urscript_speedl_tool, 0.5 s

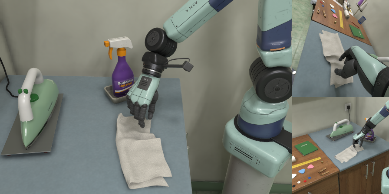R 1 578 703, 0 100 -1, -50 -1 -87, 18, tips 15 23 125, 15 70 125, 7 43 74, -10 40 66, -21 39 60. Camera 635, 0 57 82, 100 0 0

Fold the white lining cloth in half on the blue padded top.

speedl(in_tool([-0.058, -0.030, 0.007, -0.02, -0.03, 0.68]), a=5)
rq_move(207)
set_thumb([0.000, 0.000, 0.000])
set_index([0.000, 0.000, 0.000])
set_middle([0.000, 0.000, 0.000])
set_ring([0.000, 0.000, 0.000])
set_little([0.000, 0.000, 0.000])
